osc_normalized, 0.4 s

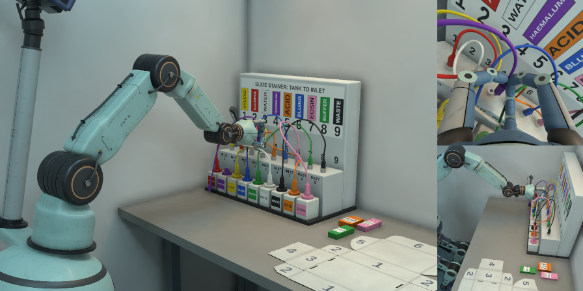R 766 152 245, 97 20 -15, 21 -98 6, 1, tips 0 -13 132, 1 2 134, -9 5 132. Base. Camera -595 -1218 610, 63 75 -21, 76 -65 0

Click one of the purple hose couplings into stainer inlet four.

[0.142, 0.043, -0.125, 0.000, 0.000, 0.000, 1.00, 0.000, 0.000, 0.000, 0.000, 0.000, 0.000, 0.000, 0.000, 0.000, 0.000, 0.000, 0.000]
